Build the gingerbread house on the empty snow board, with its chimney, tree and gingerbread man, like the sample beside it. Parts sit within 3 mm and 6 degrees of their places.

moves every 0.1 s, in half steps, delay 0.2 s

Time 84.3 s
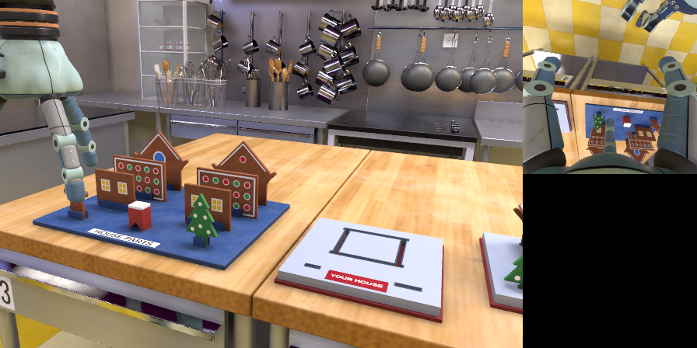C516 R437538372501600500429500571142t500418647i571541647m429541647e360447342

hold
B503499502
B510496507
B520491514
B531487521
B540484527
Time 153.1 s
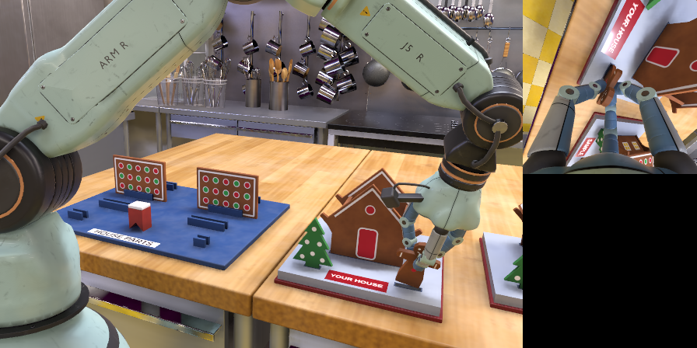C516 R562576400491594534537472588004t500486647i507505645m494505646e492475385

R504500505483500507500
R510500517469500513500
R515500525464500514500
R516502523464502509500
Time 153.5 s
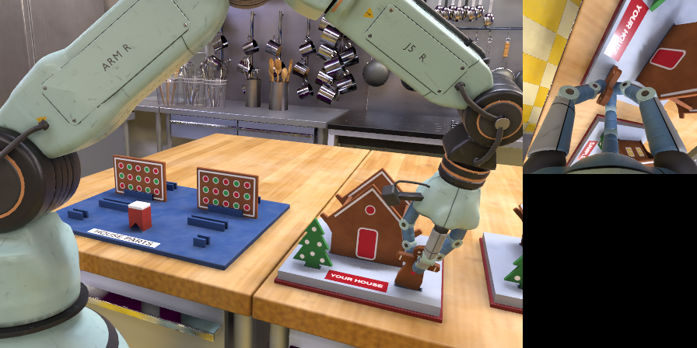C516 R562577400487596525538482591004t500486647i507505645m494505645e493476386

R506502519470502498500
R493504517477500487500
R485504514485500480500
R484508509489500480500
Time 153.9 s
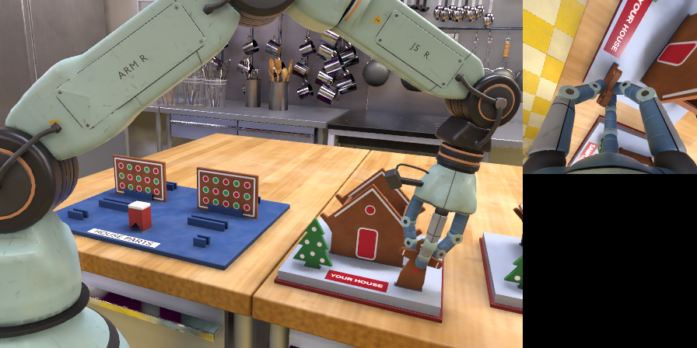C516 R564577405486599500540506592004t500486647i507505645m494505646e494479396

R489510505494500488500
R497512501
R500508500
hold
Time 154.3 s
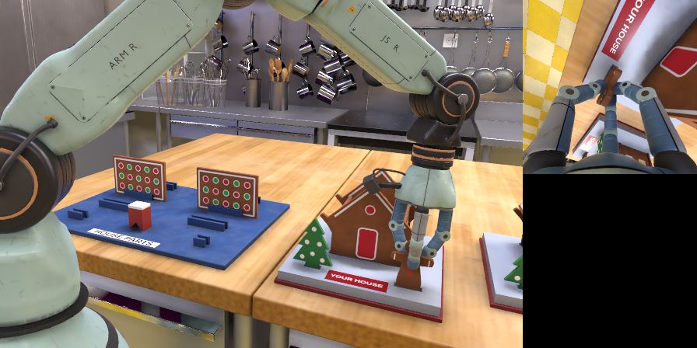C516 R562579406495600494541507591004t500486647i507505645m494505646e490475398

hold
R500502500
R502506501t500507497i495496497m505494496
R502506501t500502499i498499499m502498499
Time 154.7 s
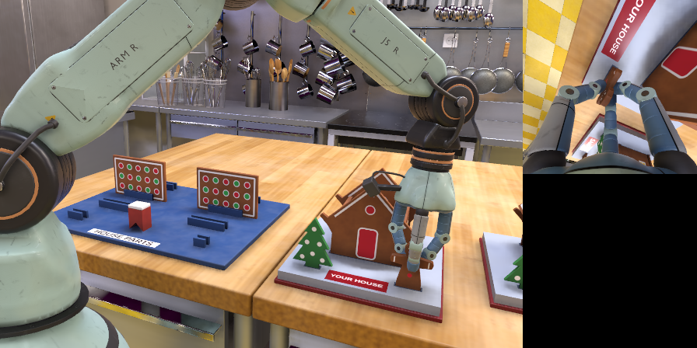C516 R562580406495600494541507591004t500486647i507505645m494505646e490476398

Rt500499500i501501500m499501500
Rt500497500i503502500m497502500
Rt500495500i505502500m495502500
Rt500495499i506503500m490504500
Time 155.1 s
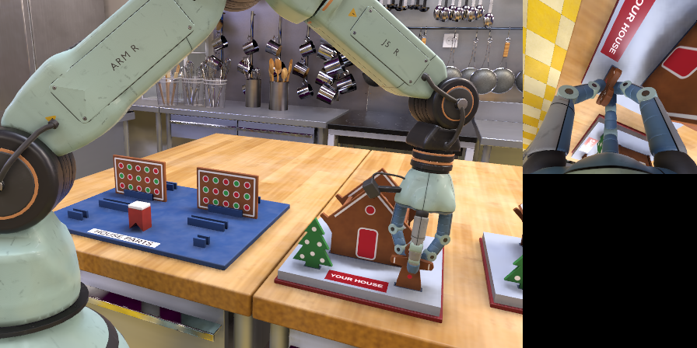C516 R562580406495600494541507591008t500484647i508506645m493506646e490476398

Rt500498499i506503501m491503501
Rm494502501
Rt500501500i503501501
hold
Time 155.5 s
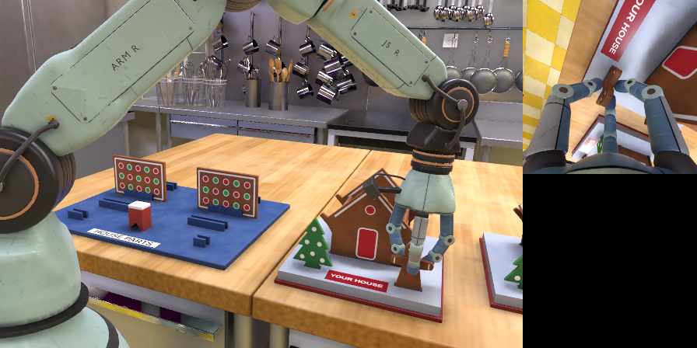C516 R562581406495600495541507591021t500480646i514509646m484509646e490476398

hold
R502474501t500497500i504502500m496502500
R502444501
R498416503t500497500
R490400508
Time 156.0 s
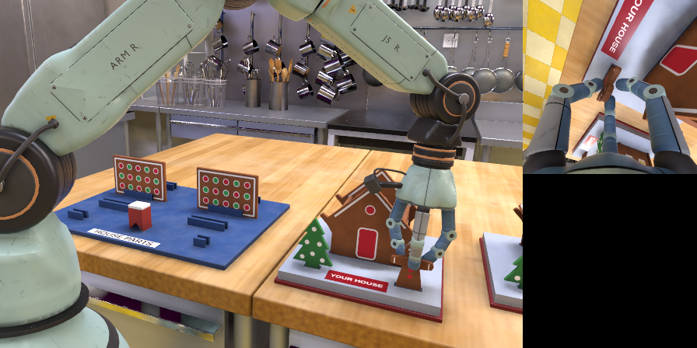C516 R562575406495600495541507591026t500478646i518510646m482510646e489474398

R477398523
R463408540
R446424557501500498500
R434444567
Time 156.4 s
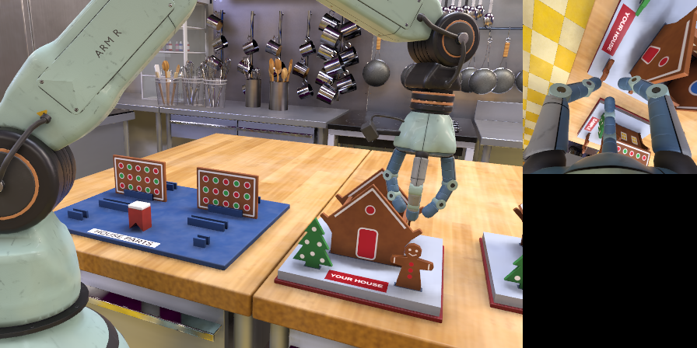C516 R558554411495600495541507591029t500477646i519511646m480511646e479466398

R427462574503500499500
R424478579
R424492581
R423500583503500499500
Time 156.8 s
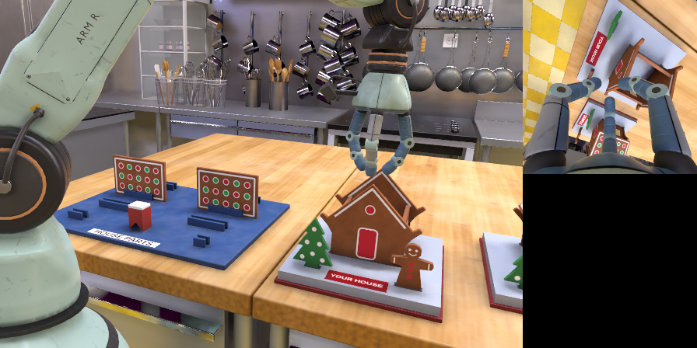C516 R543545426497600496541505591029t500477646i519511646m480511646e466459401

R423508580
R420510581503498499500
R421510582
R424510579503500499500
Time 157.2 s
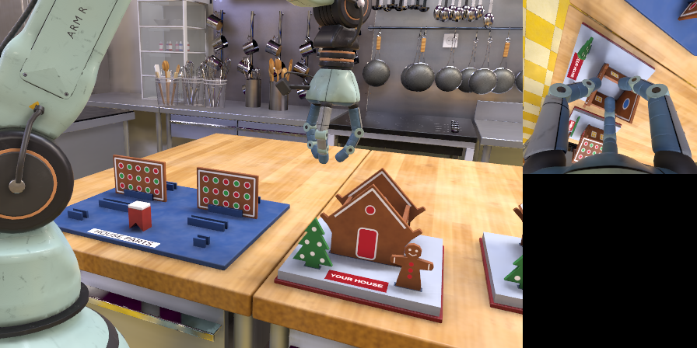C516 R526546445498600497540504591029t500477646i519511646m480511646e456456405

R424512579
R423510580503500499500
R421512582
R424514579503500499500
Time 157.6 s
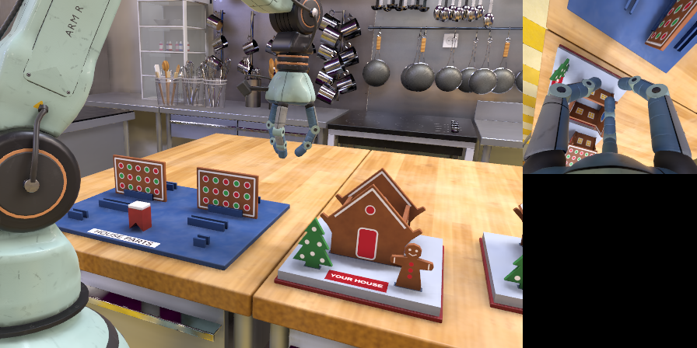C516 R511548460498600498540503591029t500477646i519511646m480511646e452455407

R427520578
R427528578503500499500
R430538573
R438544564503498499500
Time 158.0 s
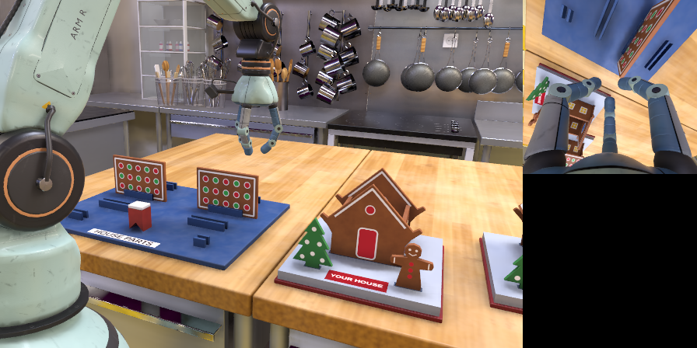C516 R492553480500600499540501591029t500477646i519511646m480511646e447457415

R458544544
R473538528
R489520512
hold
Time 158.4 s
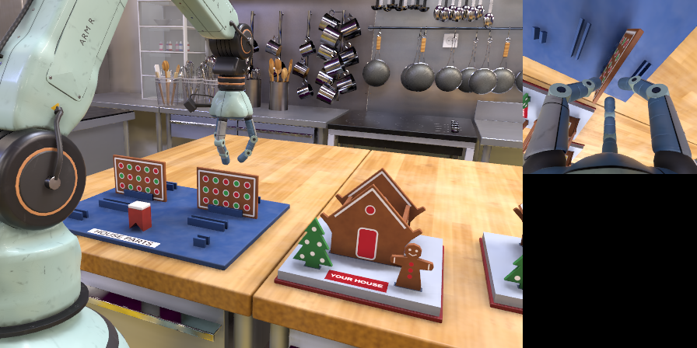C516 R483562490500600500540500592029t500477646i519511646m480511646e447460422

R501500498
hold
R500504500t500503500i498498500m503498500
R502520501t500503499i497498499m504498499
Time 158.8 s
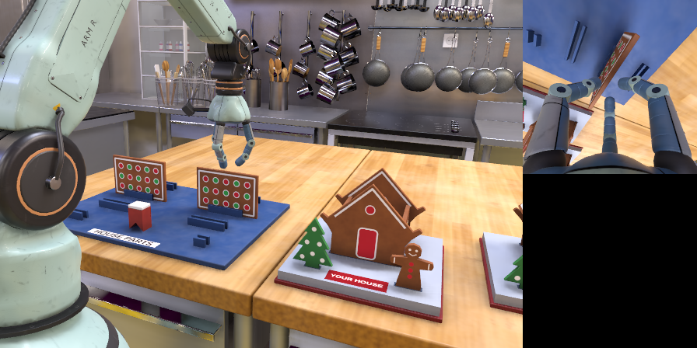C516 R482563491500600500540500592029t500477646i519511646m480511646e447460422

R503536499t500504500i497498500m504498500
R503540499t500504500i497498500m504498500
R500534500i498499501
R500520500t500504500i497499500m504498500
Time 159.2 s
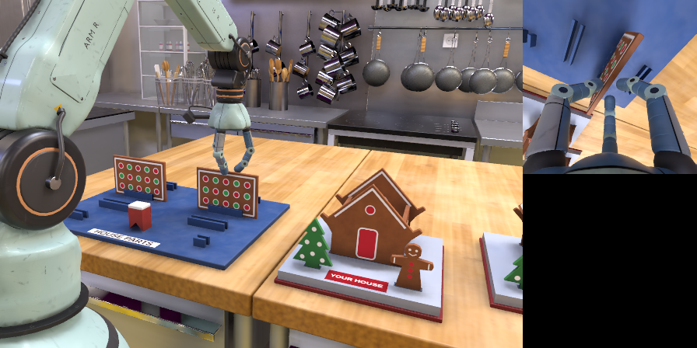C516 R483569491500600500540500592022t500481646i516509646m484509646e448462425

R500506500503500499500t500504500i497498500m504498500
Rt500504500i496498500m504498500
Rt500504500m504498500
Rt500499500i496498500m500499500
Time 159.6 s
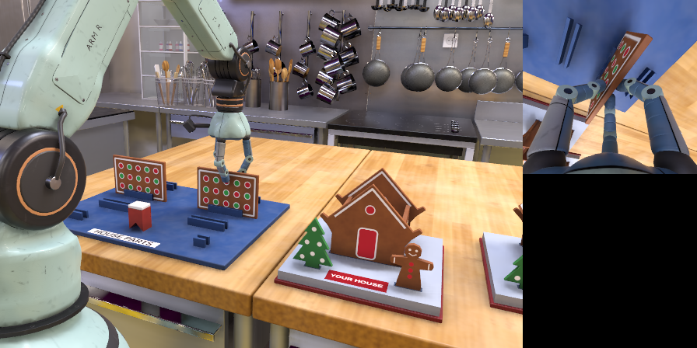C516 R483571491500600501540499592015t500485646i514508646m487508647e448463425

Ri496497500m499500500
Ri496497500
Ri495497500
Rt500503499i498498499m503498499
